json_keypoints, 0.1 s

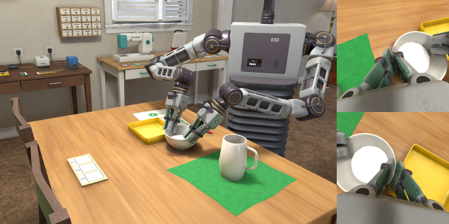R 466 -384 71, 45 -14 -88, -49 -86 -11, 10. L 559 -277 76, 24 -61 -76, -72 -63 28, 5. Camera 1625 -110 571, -91 -22 -34, -24 97 1
{"right": {"points": [412.7, -366.6, 177.2, 473.7, -370.8, 72.8, 458.7, -397.0, 69.6]}, "left": {"points": [530.3, -204.3, 166.9, 549.9, -285.0, 79.4, 568.3, -268.9, 72.4]}}

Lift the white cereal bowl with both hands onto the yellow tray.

{"right": {"points": [413.6, -367.4, 177.7, 472.3, -375.4, 72.8, 461.8, -393.7, 70.5]}, "left": {"points": [529.8, -203.0, 166.6, 550.4, -282.7, 78.7, 565.1, -270.3, 73.2]}}
